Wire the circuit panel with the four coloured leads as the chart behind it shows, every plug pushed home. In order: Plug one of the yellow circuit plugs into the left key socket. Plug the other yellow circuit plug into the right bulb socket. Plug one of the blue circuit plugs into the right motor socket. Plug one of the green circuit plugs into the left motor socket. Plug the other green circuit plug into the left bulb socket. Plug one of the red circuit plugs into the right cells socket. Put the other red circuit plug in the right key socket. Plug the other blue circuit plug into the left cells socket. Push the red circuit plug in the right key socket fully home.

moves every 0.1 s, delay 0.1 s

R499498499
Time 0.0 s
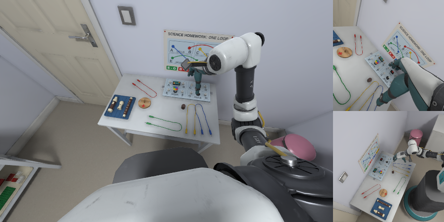C558 R532593349500600500484500599096t515488623i521606624m504606625r487607622l472604602e580603296 E491557

Rm500498500
Ri498500500m500481499r500489501l500498501
Ri496500500m500456485r500458494l502476507
Ri495500500m502444462r502436467l506446496
Rm502458456r503448447l507438468
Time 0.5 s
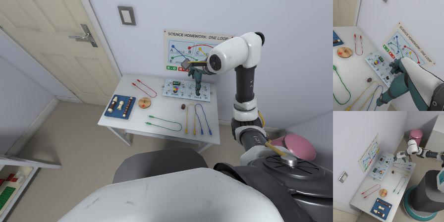C558 R532593349500600500484500599081t515488623i517606624m504562610r488564614l474578609e580603296 E491557

Ri498500500m502482468r502476456l504462454
Rm501496486l502488462
Rm500499494l500500484
Rt500501500i500499500m500500496r500501495l501500494
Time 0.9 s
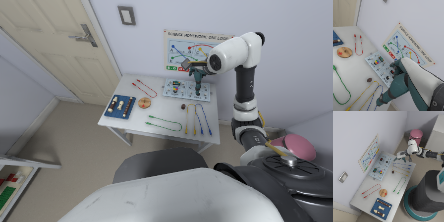C558 R532593349500600500484500599072t515488623i516605624m506544578r490540570l479539562e580603296 E491557

R493498497500498504500t500511501i500489501m500500497
R483496494500496509500t500514501i500488501
R472493488500493517500t500514499i499485495r500500499
R463489483499490524500t500511493i500486488
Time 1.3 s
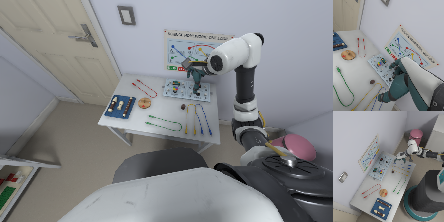C558 R526592347489599500480498598051t515501624i515591624m506544575r490540566l479539559e580603295 E491557

R460484478496490529500t500513485i500486483
R461480475493490531500t500511485i501489488
R465475473491491531500t501511489i501490494
R469472472490492531500t501512495i501490499
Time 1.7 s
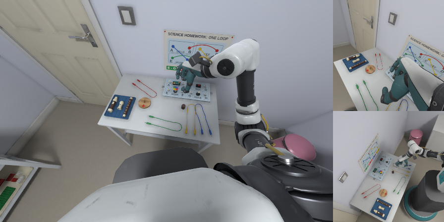C558 R511585338453588489468495595028t516516608i516574608m506544575r490540566l479539559e583604291 E491557

R474468473488494530500t501508498i501494500
R479466474486494530500t501503499i501495500
R484464475484494529500
R488462477483495528500
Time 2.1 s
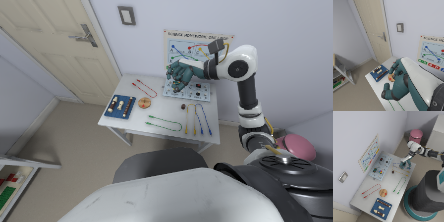C558 R501571327425560471462497593017t517523606i518567608m506544575r490540566l479539559e587604288 E491557

R492461480482496527500t500503500
R496460483481496526500
R501460486480496526500t500504500
R504459490479496525500t500501499i500497499m500500499
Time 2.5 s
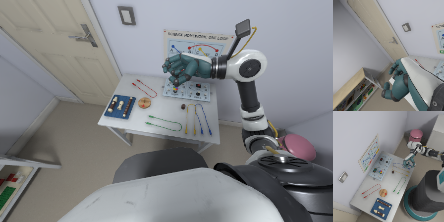C558 R500555320413522457457506590014t517526606i518566608m506544575r490540566l479539559e589604285 E491557

R508460493479496524500t500506498i501492497m500500497r500500497l500501498
R510461497478496523500t500501500i499500500m500499500r500500499l500500501
R514462500477496523500i499503501m500500501l500500501
R516463504476496523500r500500501
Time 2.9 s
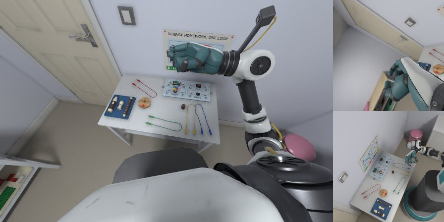C558 R504539319414481452449517584010t517529606i518564607m506543574r490540565l479539559e591604282 E491557

R519466508476497522500i500502500r500500501
R520469511476497521500
R522472514476497521500
R523474517475496521500
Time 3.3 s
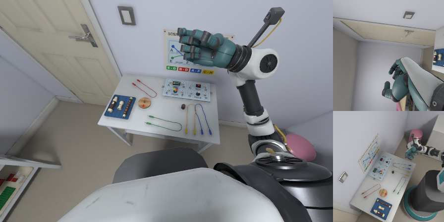C558 R513525323427444461439527575012t517528606i518566608m506544574r490540566l479539560e594604279 E491557

R525477521475496521500
R526481524474496520500
R526485526474497520500
R526488527474496519500
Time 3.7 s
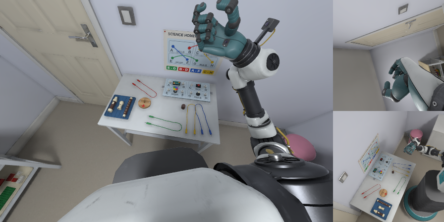C558 R524517333448417482428532561012t517528606i518566607m506544574r490540566l479539560e596604276 E491557

R526492529474496519500
R526496531474496519500
R526501533473497519500
R525505533473497518500
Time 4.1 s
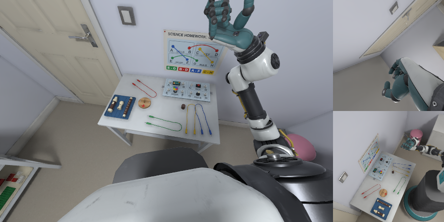C558 R536515346471405512417531546012t517528606i518566607m506544574r490540566l479539560e597603274 E491557

R524509534473497518500
R523514534473496518500
R521518533473497518500
R520522532473497517500
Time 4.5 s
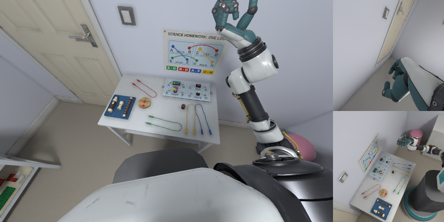C558 R547521360491411544408524531012t517528606i518566607m506544574r490540566l479539560e599602272 E491557

R518526531473497517500
R516530531473497517500
R515533528472497517500
R514536526472497517500
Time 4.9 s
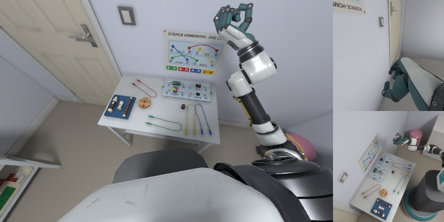C558 R555533373507432573403512520012t517528606i518566607m506544574r490540566l479539560e601602269 E491557

R512539523472498517500
R510542521472498516500
R507545518472498516500
R506546515472498516500
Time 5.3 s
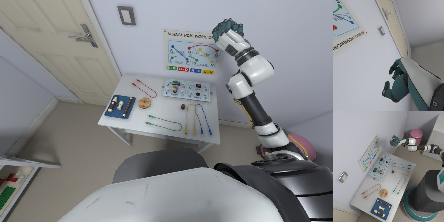C558 R560551382516466593401497515012t517528606i518566607m506544574r490540566l479539560e602601267 E491557

R505548511471499516500
R503549507471499515500
R501550503471499514500
R499550499471498514500
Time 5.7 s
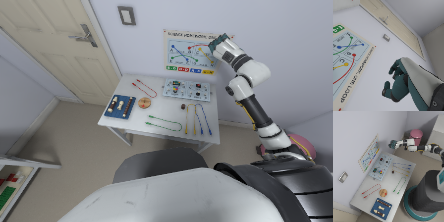C558 R562572386517506598403482518012t517528606i518566607m506544574r490540566l479539560e603601265 E491557

R497550494471499514500
R496550490471499514500
R494549486470499514500
R493547482470499513500
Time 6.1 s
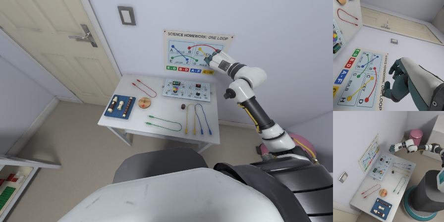C558 R561593382510546588407472525012t517528606i518566607m506544574r490540566l479539560e605599263 E491557

R491546478470500512500
R490544474470500512500
R488542470469499512500
R488539467469499511500
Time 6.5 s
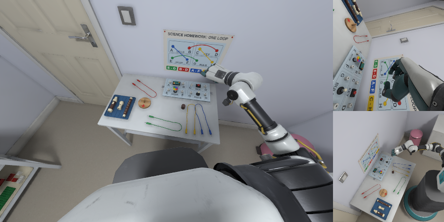C558 R557613372500577563412470537012t517528606i518566607m506544574r490540566l479539560e607597261 E491557

R488536464469499510500
R488533461469499509500
R487530458469499509500
R487525456469499509500
